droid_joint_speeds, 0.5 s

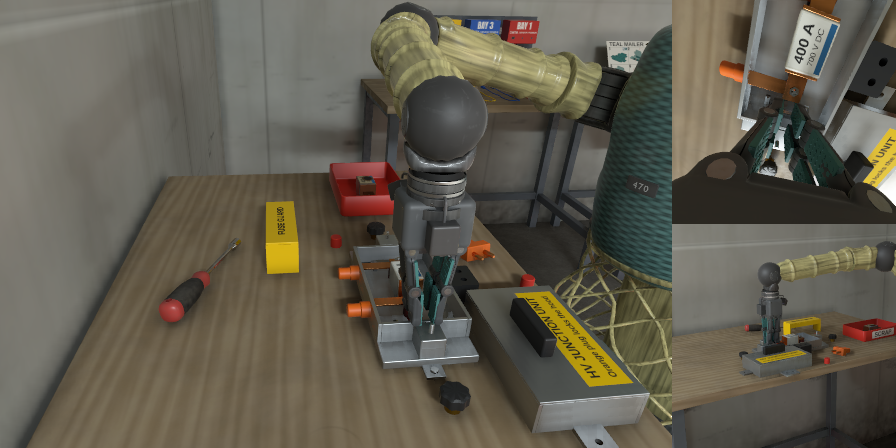R joints 107 12 77 81 -72 -84 -6, 796 124 58, -1 0 -100, -95 32 1, 13. Torso joints 493. Base. Camera 1116 522 409, -40 -80 -44, -90 44 2

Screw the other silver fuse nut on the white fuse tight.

[0.01, 0.09, -0.01, 0.10, -0.01, 0.00, 0.00, 0.88, 0.001, 0.000, 0.000, 0.000]
